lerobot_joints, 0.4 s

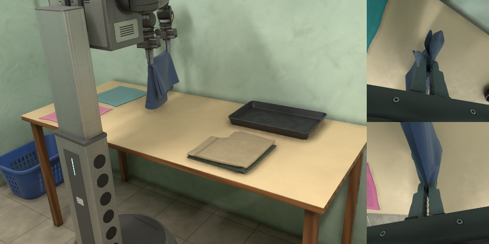R joints 93 -16 -111 88 -68 4 -7, 418 90 295, 0 0 -100, 35 -94 0, 5. L joints 96 8 -128 62 -58 22 -11, 640 173 293, 0 0 -100, 35 -94 0, 7. Torso joints 941. Base. Camera -969 -1321 797, 69 61 -39, 64 -77 -6
{"right_j1.pos": 93.3, "right_j2.pos": -15.7, "right_j3.pos": -111.2, "right_j4.pos": 88.0, "right_j5.pos": -67.9, "right_j6.pos": 3.6, "right_j7.pos": -6.5, "right_grip.pos": 5, "left_j1.pos": 95.9, "left_j2.pos": 7.9, "left_j3.pos": -128.4, "left_j4.pos": 62.4, "left_j5.pos": -58.0, "left_j6.pos": 21.7, "left_j7.pos": -10.6, "left_grip.pos": 7, "t1.pos": 941.3, "forward.pos": 0.0, "left.pos": 0.0, "turn_left.pos": 0.0}

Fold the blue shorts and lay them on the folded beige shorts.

{"right_j1.pos": 93.3, "right_j2.pos": -15.8, "right_j3.pos": -111.2, "right_j4.pos": 88.2, "right_j5.pos": -68.0, "right_j6.pos": 3.7, "right_j7.pos": -6.5, "right_grip.pos": 0, "left_j1.pos": 96.1, "left_j2.pos": 8.2, "left_j3.pos": -128.3, "left_j4.pos": 62.8, "left_j5.pos": -58.0, "left_j6.pos": 21.4, "left_j7.pos": -10.4, "left_grip.pos": 0, "t1.pos": 941.5, "forward.pos": -8.1, "left.pos": -0.9, "turn_left.pos": 13.4}
